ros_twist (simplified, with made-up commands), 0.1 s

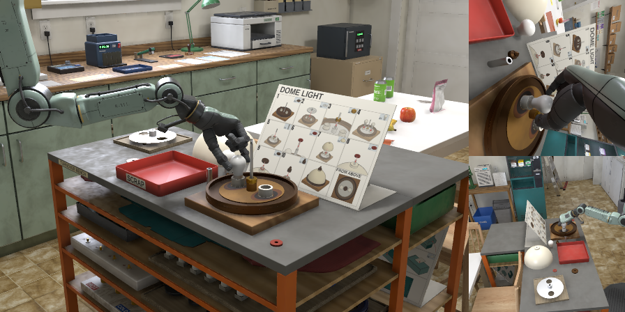R 629 -104 117, 32 -52 -79, 85 52 0, 37, tips 20 17 149, 20 95 150, 8 52 89, -13 48 80. Base. Camera 147 -1456 606, 32 90 -31, 94 -33 -1

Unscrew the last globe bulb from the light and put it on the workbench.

twist: {linear: {x: 0.006, y: -0.002, z: 0.001}, angular: {x: 0.02, y: 0.01, z: -0.79}}
gripper: {position: 0.037}
thumb: {thumb_x: 0.000, thumb_y: 0.000, thumb_z: 0.000}
index: {index_x: 0.000, index_y: 0.000, index_z: 0.000}
middle: {middle_x: 0.000, middle_y: 0.000, middle_z: 0.000}
ring: {ring_x: 0.000, ring_y: 0.000, ring_z: 0.000}
cmd_vel: {linear: {x: 0.000, y: 0.000}, angular: {z: 0.00}}
